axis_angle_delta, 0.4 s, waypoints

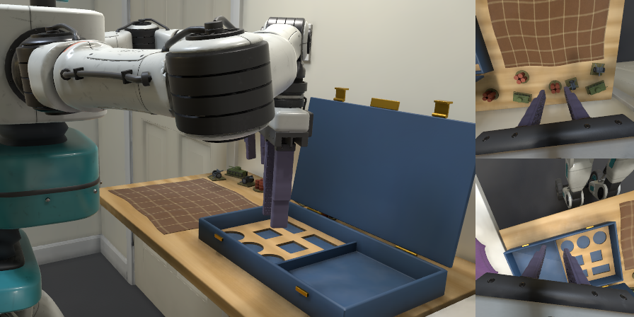R 340 -330 112, -1 0 -100, 34 94 0, 44. L 567 84 91, 10 1 -100, -13 99 0, 48. Base. Camera -64 -913 364, 48 84 -23, 87 -49 3

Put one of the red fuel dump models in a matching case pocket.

right position: 0.0 -0.1 -0.5; rotation: -0.41 -0.91 -0.07 0.3
left position: 1.7 0.4 -3.5; rotation: -0.05 -0.90 0.43 1.5
base: 0.0 0.0 0.0
